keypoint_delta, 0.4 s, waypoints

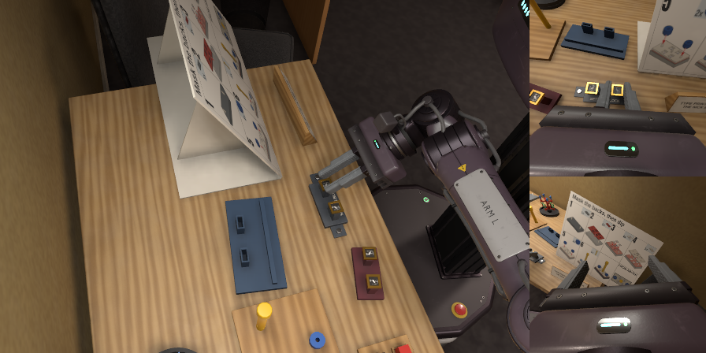R 90 438 792, -76 41 -50, -64 -36 67, 110. L 164 701 431, -74 64 -22, -29 0 96, 22. Base. Camera 1607, 6 85 53, 100 -7 0

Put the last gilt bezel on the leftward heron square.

R500500500500500500500500500 L499500499496500515505501487 B500500500
